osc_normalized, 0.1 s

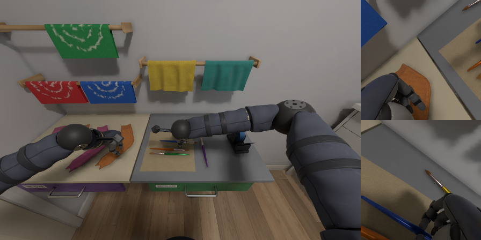R 545 -3 831, 0 0 -100, 99 -12 0, 1, tips 18 34 106, 19 56 108, 6 45 65, -10 42 57, -22 41 52. L 467 271 878, 0 0 -100, -100 0 0, 7, tips 15 -31 124, 15 -63 126, 6 -43 74, -10 -40 66, -21 -39 59. Base. Head 0 39. Camera 136 0 1316, 78 0 -63, 0 -100 0

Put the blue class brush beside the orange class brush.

[-0.002, 0.012, -0.001, -0.005, 0.000, 0.025, 1.00, 0.000, 0.000, 0.000, 0.000, 0.000, 0.000, 0.000, 0.000, 0.000, 0.000, 0.000, 0.000, 0.000, 0.000, 0.000, 0.000, 0.000, 0.000, 0.000, 0.000, 0.000, 0.86, 0.000, 0.000, 0.000, 0.000, 0.000, 0.000, 0.000, 0.000, 0.000, 0.000, 0.000, 0.000, 0.000, 0.000, 0.000, 0.000, 0.000, 0.000, 0.000, 0.000]
